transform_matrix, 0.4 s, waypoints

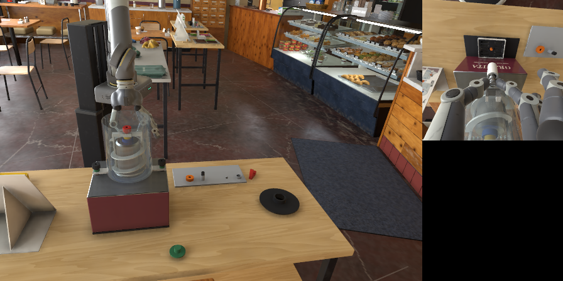R 309 -438 254, 10 -15 -98, 91 41 3, 11, tips 0 -18 176, 30 100 173, 0 16 178, -30 101 174. Base. Camera 800 -1384 787, -16 87 -47, 97 21 6
matrix: -0.394 0.914 0.099 0.309 0.901 0.406 -0.152 -0.438 -0.179 0.030 -0.983 0.254; gripper: 0.011; thumb: 0.000 -0.018 0.176; index: 0.030 0.100 0.173; middle: 0.000 0.016 0.178; ring: -0.030 0.101 0.174
base: 0.000 0.000 0.000

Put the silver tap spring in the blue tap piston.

matrix: -0.396 0.914 0.090 0.309 0.900 0.406 -0.158 -0.438 -0.181 0.018 -0.983 0.247; gripper: 0.000; thumb: 0.000 -0.013 0.174; middle: 0.000 0.009 0.176; ring: -0.030 0.100 0.174
